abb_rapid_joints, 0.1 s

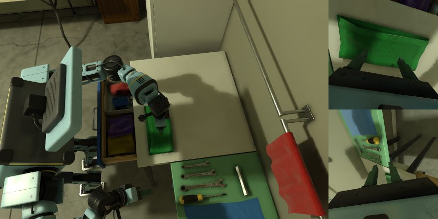R joints 133 81 -77 138 70 -73 -32, 494 -315 251, 71 10 -70, -70 0 -71, 30. L joints 133 6 -86 66 94 -98 58, 598 10 180, 0 1 -100, 3 100 1, 86. Torso joints 253. Base. Camera 559 -425 1212, 6 44 -90, 99 -16 -1
T_ROB_R: MoveAbsJ [132.7,81.2,-76.7,138.4,70.0,-73.0,-32.1], vmax, fine, tool0;
T_ROB_R: g_MoveTo 30.4;
T_ROB_L: MoveAbsJ [133.0,6.1,-86.1,66.0,93.9,-97.6,58.4], vmax, fine, tool0;
T_ROB_L: g_MoveTo 85.8;
Set_torso [252.5];
Set_base [0.0,0.0,0.0];

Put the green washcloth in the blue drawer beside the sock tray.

T_ROB_L: MoveAbsJ [132.5,6.3,-86.2,66.5,93.6,-97.3,58.7], vmax, fine, tool0;
T_ROB_L: g_MoveTo 88.7;
Set_base [0.1,-0.1,0.0];
